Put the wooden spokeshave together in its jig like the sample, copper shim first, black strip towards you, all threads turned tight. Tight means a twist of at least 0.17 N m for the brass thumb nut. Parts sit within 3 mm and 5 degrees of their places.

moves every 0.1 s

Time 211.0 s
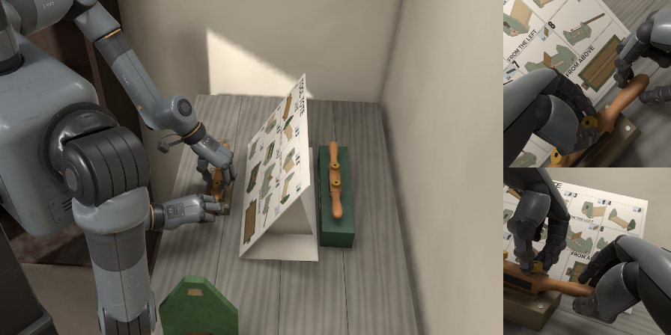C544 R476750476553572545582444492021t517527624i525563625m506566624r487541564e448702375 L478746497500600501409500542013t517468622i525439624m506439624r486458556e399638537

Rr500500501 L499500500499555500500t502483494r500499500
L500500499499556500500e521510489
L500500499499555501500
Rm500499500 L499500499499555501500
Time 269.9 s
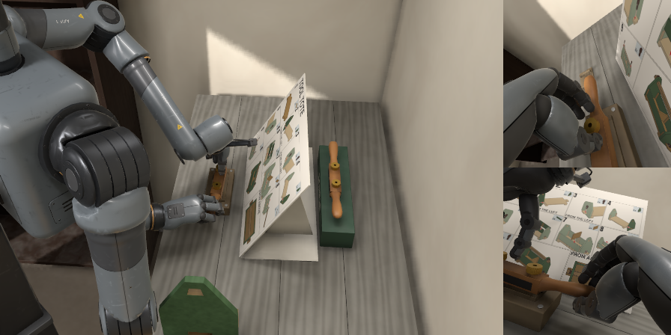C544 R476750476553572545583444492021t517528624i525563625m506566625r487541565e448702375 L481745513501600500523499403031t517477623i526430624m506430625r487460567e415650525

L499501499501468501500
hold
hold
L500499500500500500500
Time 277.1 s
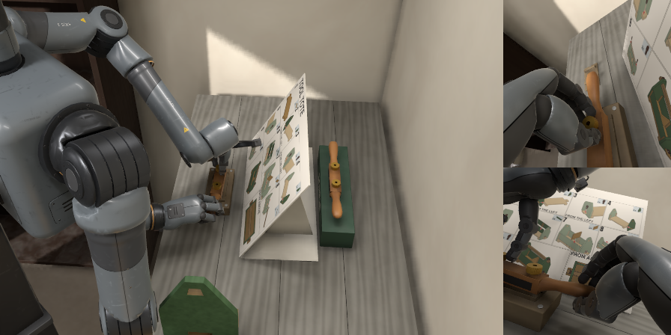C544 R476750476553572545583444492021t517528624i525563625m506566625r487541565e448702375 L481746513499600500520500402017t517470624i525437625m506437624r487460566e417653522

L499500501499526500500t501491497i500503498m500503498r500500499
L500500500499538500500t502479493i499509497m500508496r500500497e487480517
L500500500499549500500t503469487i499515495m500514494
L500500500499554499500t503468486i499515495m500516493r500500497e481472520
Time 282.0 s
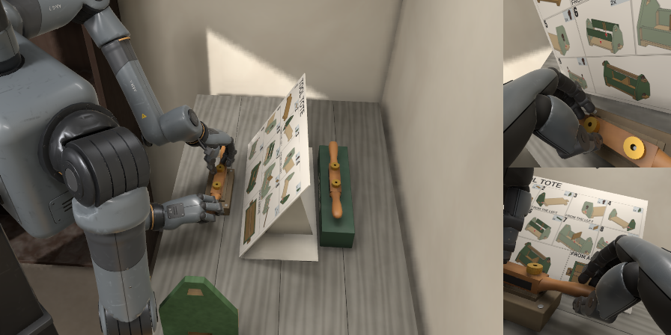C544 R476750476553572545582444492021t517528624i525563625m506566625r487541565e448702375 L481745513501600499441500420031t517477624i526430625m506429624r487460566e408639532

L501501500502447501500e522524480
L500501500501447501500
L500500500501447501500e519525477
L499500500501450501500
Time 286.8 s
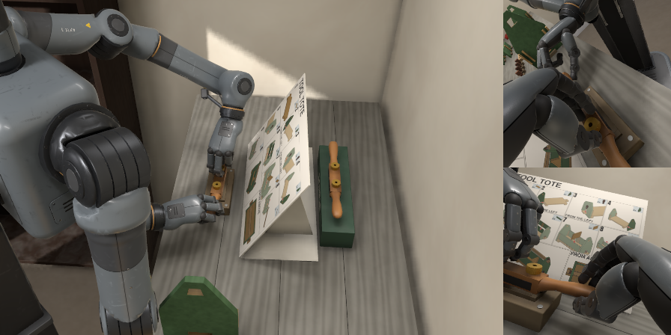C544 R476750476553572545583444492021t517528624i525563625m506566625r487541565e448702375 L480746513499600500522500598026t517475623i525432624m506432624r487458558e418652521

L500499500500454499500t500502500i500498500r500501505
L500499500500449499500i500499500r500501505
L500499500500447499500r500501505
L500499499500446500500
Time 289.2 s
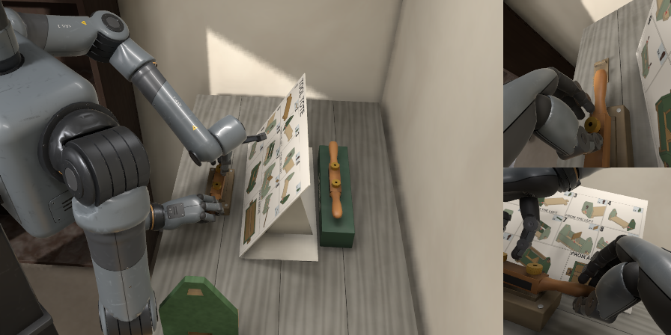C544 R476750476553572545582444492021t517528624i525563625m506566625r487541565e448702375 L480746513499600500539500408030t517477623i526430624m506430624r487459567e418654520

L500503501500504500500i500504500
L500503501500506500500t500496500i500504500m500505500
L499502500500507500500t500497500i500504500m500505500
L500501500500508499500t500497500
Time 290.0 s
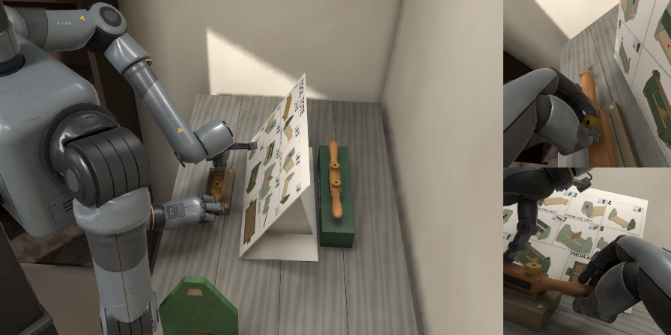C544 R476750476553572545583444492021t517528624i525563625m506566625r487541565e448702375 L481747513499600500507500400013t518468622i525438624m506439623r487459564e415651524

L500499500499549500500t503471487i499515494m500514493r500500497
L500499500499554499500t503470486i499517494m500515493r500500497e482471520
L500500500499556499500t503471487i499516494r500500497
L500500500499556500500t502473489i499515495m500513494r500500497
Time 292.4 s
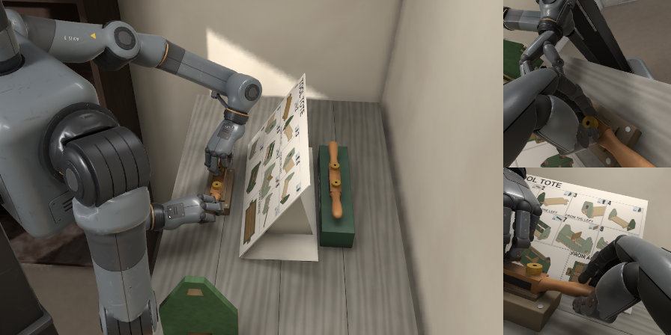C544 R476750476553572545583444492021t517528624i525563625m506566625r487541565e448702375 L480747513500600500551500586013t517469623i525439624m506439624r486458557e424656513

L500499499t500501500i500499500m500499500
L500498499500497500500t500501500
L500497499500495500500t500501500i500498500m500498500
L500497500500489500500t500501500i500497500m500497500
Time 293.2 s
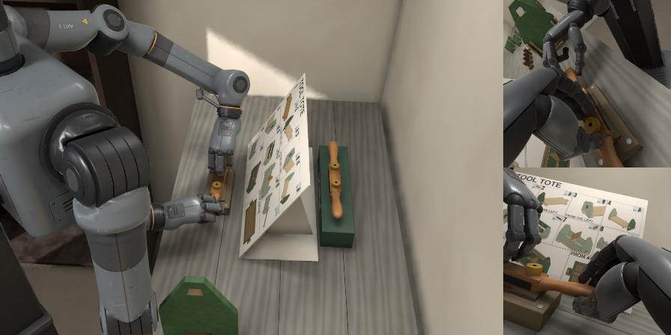C544 R476750476553572545583444492021t517528624i525563625m506566625r487541565e448702375 L480746513499600501510499600029t517477623i526431624m506431624r487459561e415651524

L500500499500448499500r500501505
L500499500500446499500t500499500i500499500
L500499500500445499500r500500502
L500500499500445499500
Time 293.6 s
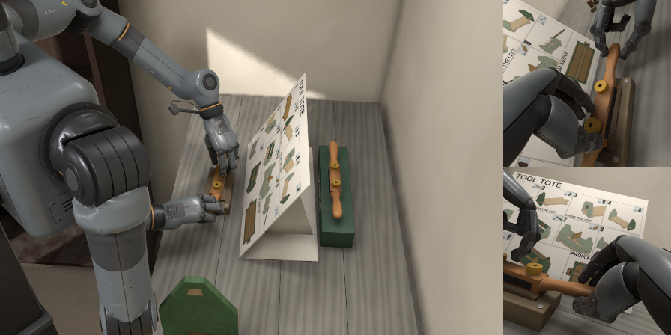C544 R476750476553572545583444492021t517528624i525563625m506566625r487541565e448702375 L480746513499600501437499577030t517477624i526429625m506430625r487460566e399644536

L500500499500444500500
L502499499500445500500
L502499499500445499500e517473498
L501500500501445499500
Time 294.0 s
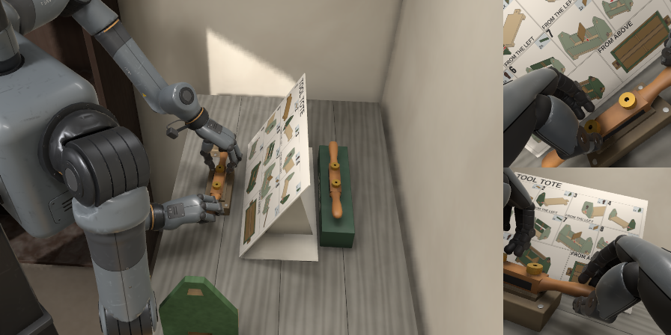C544 R476750476553572545582444492021t517528624i525563625m506566625r487541565e448702375 L481745512500600499400500507030t517477623i526429625m506430625r487460566e398634538

L499502502502445500500e520498492
L499502502502445501500
L497502501501445502500
L498501501502446501500e522521485
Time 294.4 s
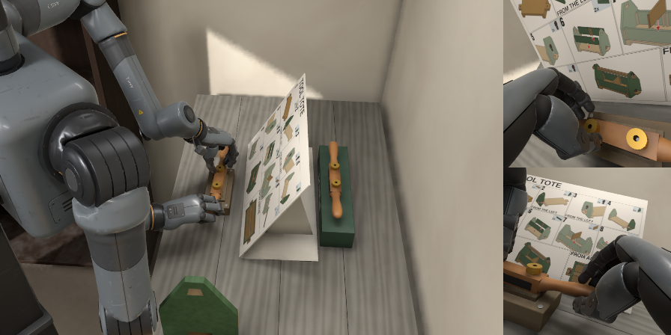C544 R476750476553572545582444491021t517528624i525563625m506566625r487541565e448702375 L481745513501600499426500432030t517477623i526429625m506430625r487460566e406637534

L500501500502445501500
L501501500502445501500e523526479
L500501500501446501500
L500500500501445501500e519525476
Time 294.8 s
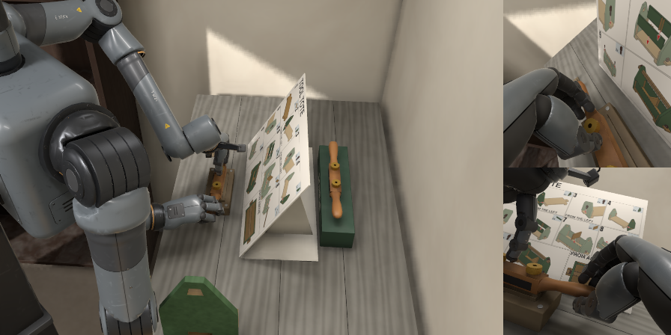C544 R476750476553572545583444491021t517528624i525563625m506566625r487541565e448702375 L481746513501600500498500400030t517477623i526429625m506430625r487460566e414648526

L499500499501449501500
L500500498501468501500
L500501499500488501500
hold
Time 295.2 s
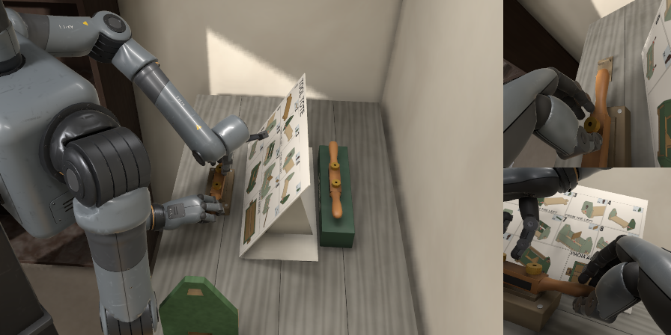C544 R476750476553572545583444491021t517528624i525563625m506566625r487541565e448702375 L481746513500600500546500411030t517477623i526429625m506430625r487460566e419654520

hold
L500501500501502500500t500498500i500503500m500503500
L500502500501504500500t500496500i500505500m500505500
L500502500500506500500t500496500i500505500m500505500
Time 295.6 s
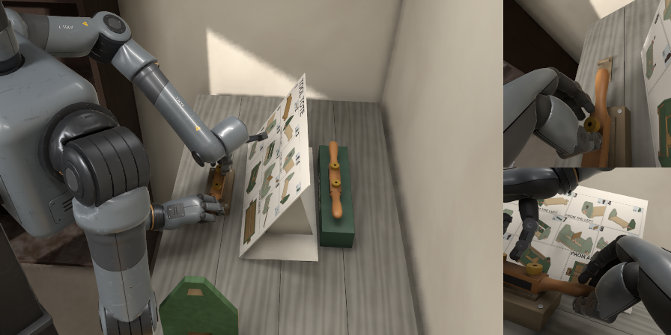C544 R476750476553572545583444492021t517528624i525563625m506566625r487541565e448702375 L480746513500600500544501410026t517475623i525432625m506433625r487460566e419654520

L500502501500507500500t500496500i499505500m500505500
L500501500500508500500t500496500i499505500m500505500
L500500500500510500500
L499500500499517500500t500496500e495490509
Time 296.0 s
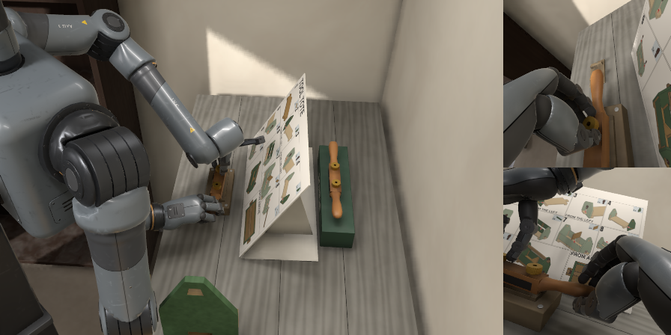C544 R476750476553572545583444492021t517528624i525563625m506566625r487541565e448702375 L481747513499600501532501405017t517471624i525438625m506438625r487460566e418653521

L500500500499526500500t501494499i500503499m500503499
L500500500499539500500t501484495i499509497m500508496r500500498e489480517
L500501500499551500500t502476491i499512495m500512494r500500497
L500500500499556499500t501481493i499510497m500510496e481473521
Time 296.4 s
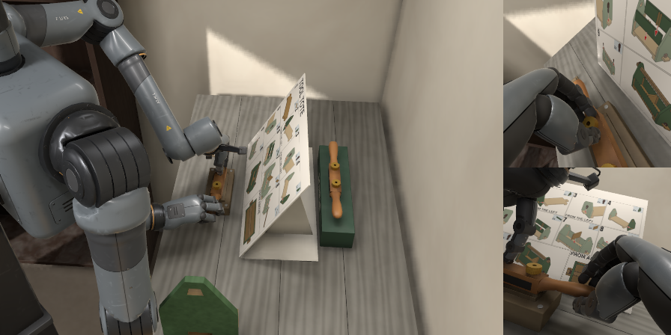C544 R476750476553572545583444492021t517528624i525563625m506566625r487541565e448702375 L481747513499600500478500403013t517469623i525440624m506439624r487460565e413646528

L499500500499557499500t501482494r500500497
L499500499499557500500r500500497e478476517
L500500499499558500500t501483495r500500497e473485516
L500500499499558500500t501485496i499507498m500508497r500500497
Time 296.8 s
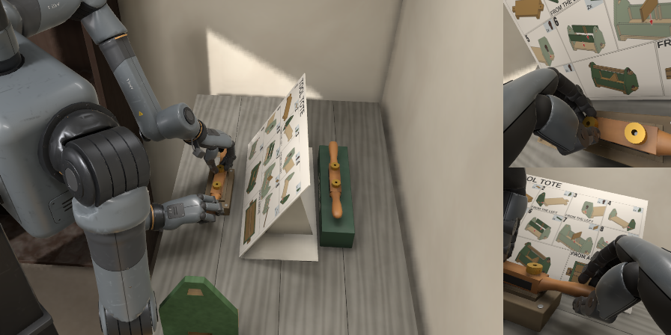C544 R476750476553572545583444492021t517528624i525563625m506566625r487541565e448702375 L481747513499600501412500453013t517469623i525440624m506439624r487460561e404636535

L499500499498557499500t501487496i500506498m500507497
L499500499498558499500t500489497i500505499m500506498r500499497
L499500500499558500500t500490497i500504499m500505498
L499501500499557500500t500491498i500503499
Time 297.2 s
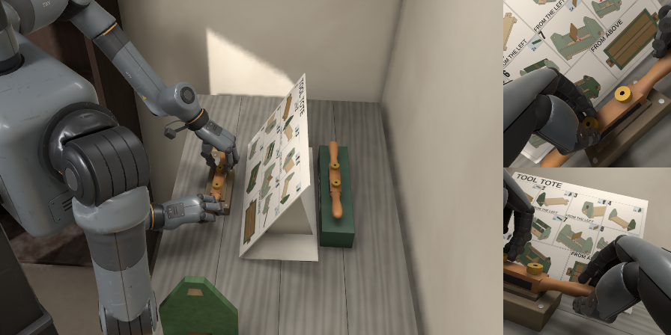C544 R476750476553572545583444492021t517528624i525563625m506566625r487541565e448702375 L480747513500600501407500536014t517470623i525440625m506439625r487459558e395639538

L500501500499557501500t500493498m500504498r500499499
L500501500499557501500i500503499
L500501500499557500500t500493498m500504499r500499500
L500501500499558500500t501491498i500504499m500505499r500499500
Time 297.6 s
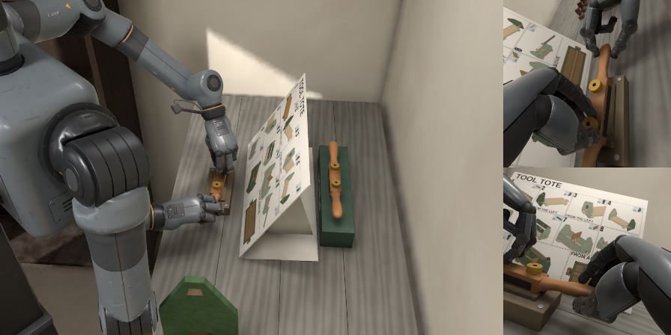C544 R476750476553572545583444492021t517528624i525563625m506566625r487541565e448702375 L480747513500600501465499594014t517470623i525439624m506439624r487458557e405647532

L500501500499557501500t501488497i500505499m500506498
L500501500500557501500
L500501500500553501500
L501500499500534501500t500490497
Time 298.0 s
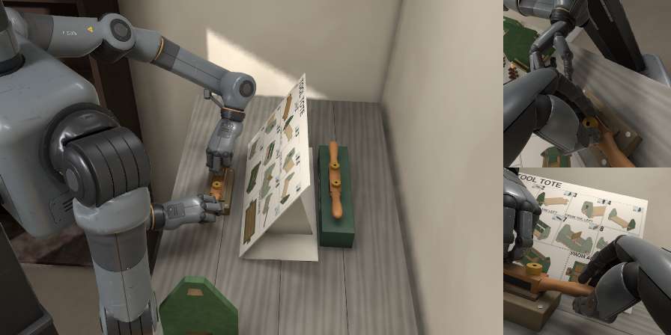C544 R476750476553572545583444491021t517528624i525563625m506566625r487541565e448702375 L479747513500600499545500589013t517469623i525440625m506439625r486457557e423655515

L501500499501513500500t499491498i500504499m500505498
Lt498492498
Li500503499m500504499
Lt498493498m500503499
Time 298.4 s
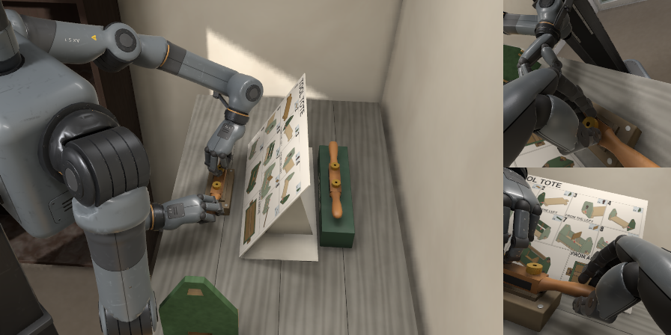C544 R476750476553572545582444492021t517528624i525563625m506566625r487541565e448702375 L479747513500600500555500584014t518470624i525440625m506439625r486457557e425656512

Li500502499
L500500499t499497499i500501499m500502499
L500500499500499500500t501500500i500501500m500501500
L500499499500498500500t500501500i500499500m500499500
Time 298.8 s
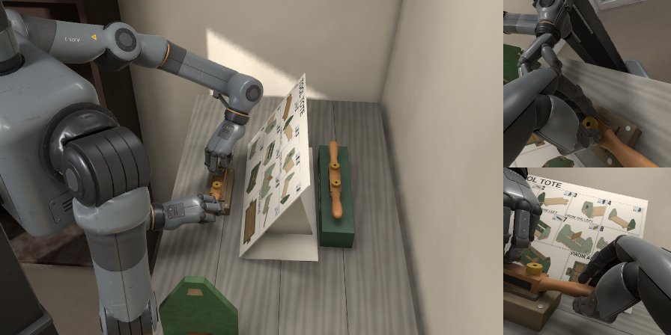C544 R476750476553572545583444492021t517528624i525563625m506566625r487541565e448702375 L480747513500600500554500584016t518471624i525439625m506439625r486457557e425656512

L500498500500497500500t500501500i500498500m500498500
L500497500500493500500t499502500i500497500m500497500
L500497500500487500500t500502500i500497500m500497500
L500497500500477500500t500506500i501492500m500492500r500501504
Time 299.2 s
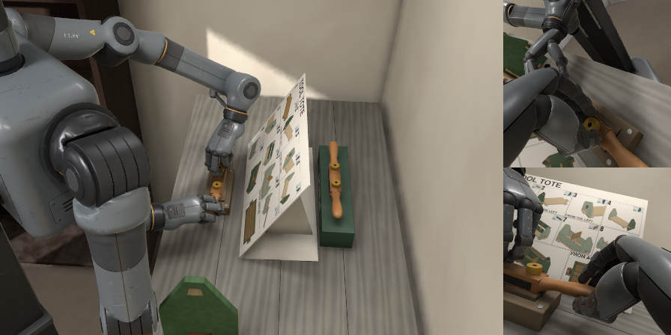C544 R476750476553572545583444492021t517528624i525563625m506566625r487541565e448702375 L480746513500600500544500590021t518473624i525436625m506436625r486457557e423654516

L500498500500466500500r500502506
L500499500500457500500t499502500r500502507
L500500499500452500500r500501505e462485533
L500499499500448499500r500500504
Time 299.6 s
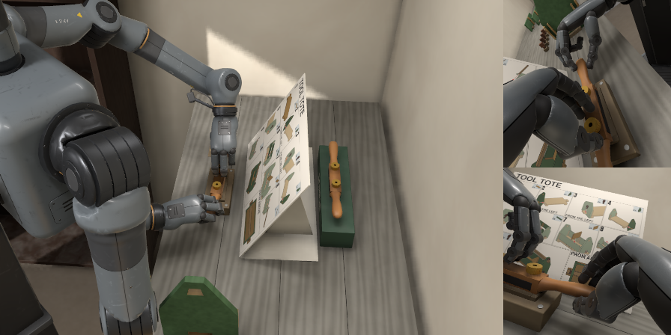C544 R476750476553572545583444492021t517528624i525563625m506566625r487541565e448702375 L480746513499600501487499599031t517477624i526430625m506429625r487460564e411648528

L500499499500447499500r500500502
L500499499500447499500
L500500499500447499500
L500500500500447499500
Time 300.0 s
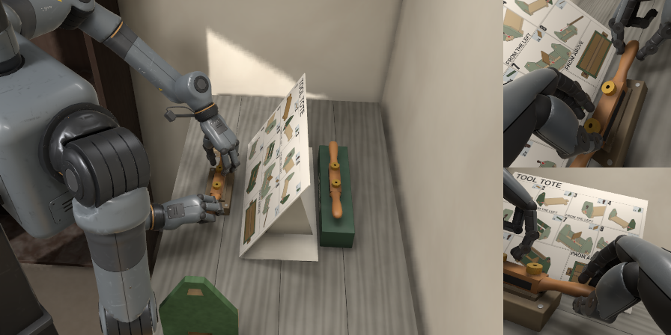C544 R476750476553572545583444492021t517528624i525563625m506566625r487541565e448702375 L480746513499600501421499561031t517477624i526429625m506429625r487459566e396642537

L501500499500446500500
L501500499500446500500e515476498
L501501500501446500500
L499502501502447500500
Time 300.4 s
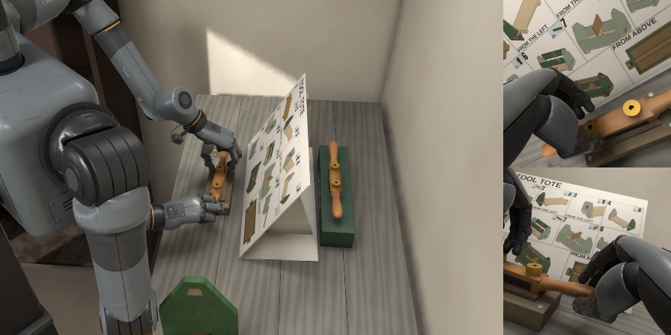C544 R476750476553572545583444491021t517528624i525563625m506566625r487541565e448702375 L481745512500600499401500486031t517477624i526429625m506429625r487459566e400633537

L498501502502448500500
L498501501501447501500
L499502500501447501500
L500502499502447501500e523525482
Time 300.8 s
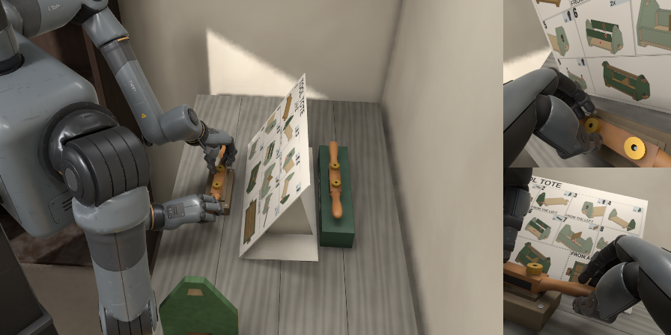C544 R476750476553572545582444492021t517528624i525563625m506566625r487541565e448702375 L481745513501600499439500421031t517477624i526429625m506429625r487459566e406640533

L500501500502447501500
L500500499501459501500
L499501499501480501500
L499500500501495501500
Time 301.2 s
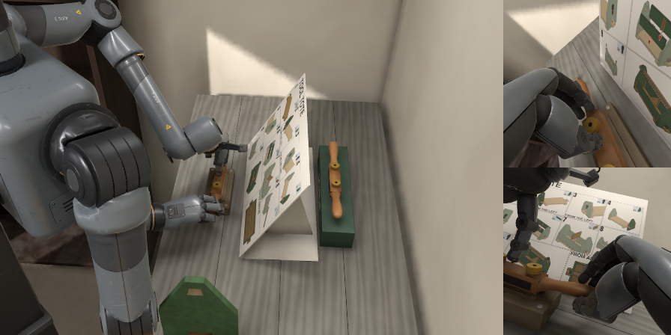C544 R476750476553572545583444492021t517528624i525563625m506566625r487541565e448702375 L481746513500600500492500400031t517477624i526429625m506429625r487459566e413648527

hold
L500500500500500500500
Lt500494500i499506500m500506500e503498499
L500501499t500488500i499511500m500512500
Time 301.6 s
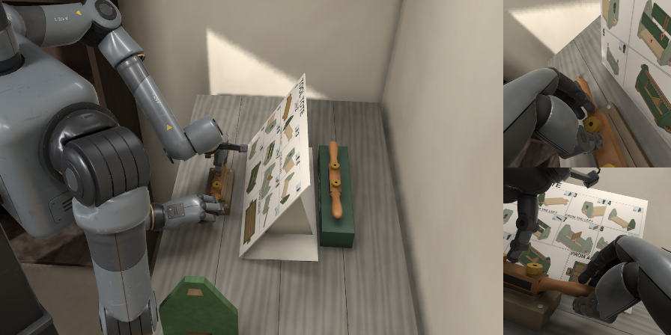C544 R476750476553572545583444492021t517528624i525563625m506566625r487541565e448702375 L480746513500600500492500400029t517476624i526431625m506430625r487459566e413648527

Lt500493500i499507500m500507500
Lt501489497i500505498m500505497r500500499
Lt503478492i499510496m500510495r500500497
Lt504466484i499517493m500516492
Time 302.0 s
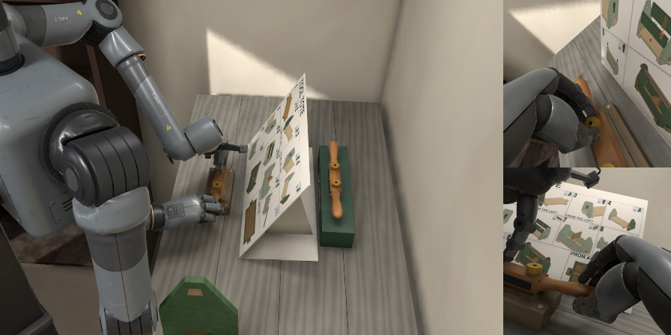C544 R476750476553572545583444492021t517528624i525563625m506566625r487541565e448702375 L480746513500600500492500400012t517466623i525438624m506439623r487459565e413648527

Lm500514494r500500497
Lt504476489i499512496r500500497
Lt504476488
Lt504475487i499512495r500500497
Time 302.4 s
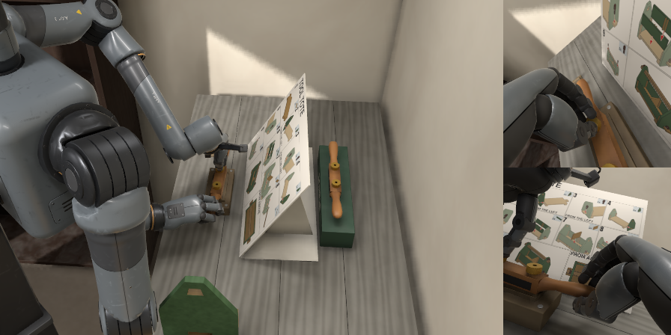C544 R476750476553572545583444492021t517528624i525563625m506566625r487541565e448702375 L481745513500600500492500400003t517460621i525441623m506440624r487459561e413648527

L500503500m500513493
L500505500t504477489i499511496m500512494r500499497
L499507500t503479490i499510496
L499509500500502501500t503480491i499509497m500511495r500499498
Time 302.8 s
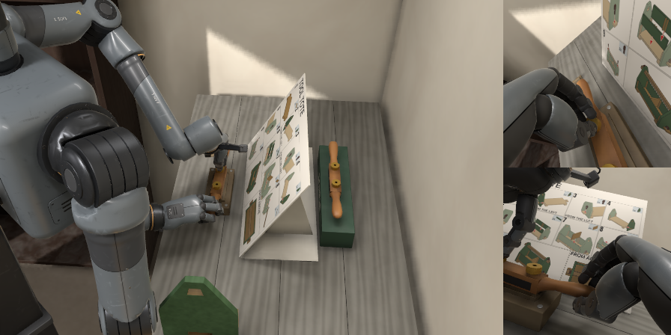C544 R476750476553572545582444491021t517528624i525563625m506566625r487541565e448702375 L481745513500600501492501400003t517460621i525442623m506440624r487459558e413648527

L499510500499506501500t503482491i499508497m500510495r500499499
L499511500499511501500t503483492r500499499
L499511500499519501500m500509495
L499510500499528501500t503481492m500510495e491489509
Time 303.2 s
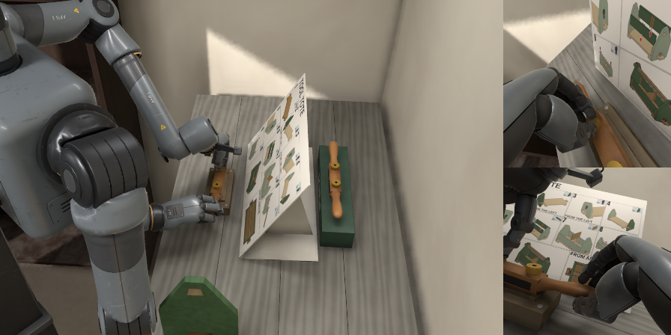C544 R475750475553572545582444491021t517528624i525563625m506566625r487541565e448702375 L481745513500600501476501403003t516461621i525442623m506440624r486457557e412646528

L499510500498534501500t504479491i499509497m500511495e489486511
L499510500499536501500t504478490i499510496m500512494e487487511
L499510500499536501500e486490510
L499510500499537501500e486490509
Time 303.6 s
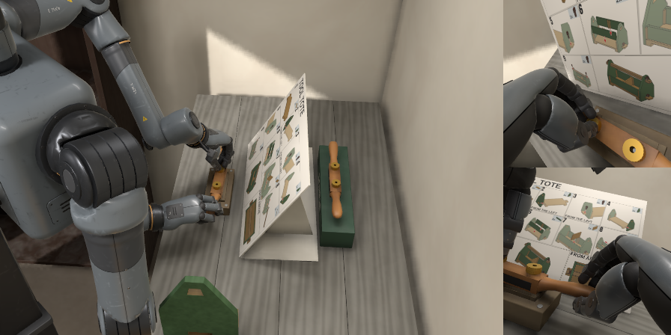C544 R475750475553572545582444491021t517528624i525563625m506566625r487541565e448702375 L480745513500600501432501426003t518461621i525441623m506440623r486457557e406639533

L499510500499537501500e486493508
L500510500499537500500e489495506
L500510499499537500500
L500510499499538501500
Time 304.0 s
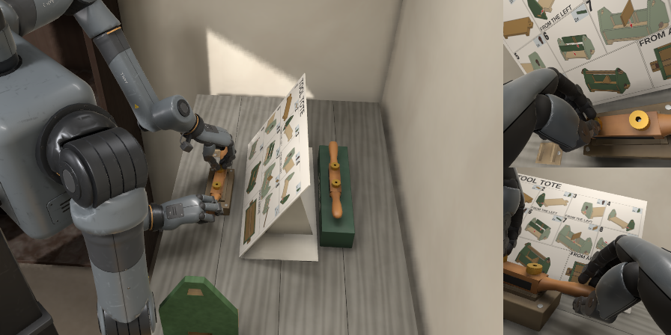C544 R475750476553572545582444492021t517528624i525563625m506566625r487541565e448702375 L480745513501600501405501470003t522461622i525442623m506442623r486457557e401634536

L500510498499538501500
L500510498499537501500
L499511498500533501500t498478490i499509497m500507496
L498511498500525500500
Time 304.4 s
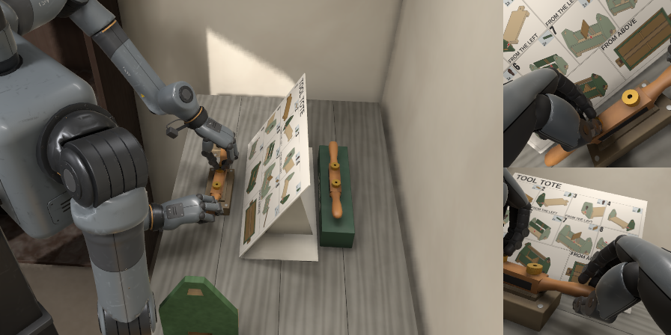C544 R475750476553572545582444492021t517528624i525563625m506566625r487541565e448702375 L480745514500600500402500520002t525462622i525442623m506444622r486457557e396637538

L498511497500515500500
hold
L498511497500503501500t495479490i499509497
hold
